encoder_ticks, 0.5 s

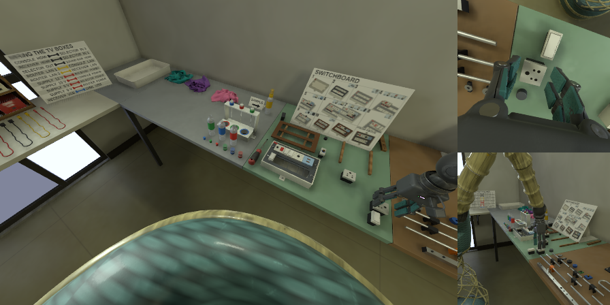R joints 165 45 -13 131 -68 -41 46, 493 -456 63, 0 0 -100, 25 97 0, 56. Torso joints 579. Base. Camera 123 23 602, 60 20 -77, 31 -95 0
3930,2564,1898,3539,1274,1578,2575,56,579,0,0,2048

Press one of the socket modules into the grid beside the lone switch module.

3921,2560,1899,3539,1267,1585,2581,56,579,0,0,2048
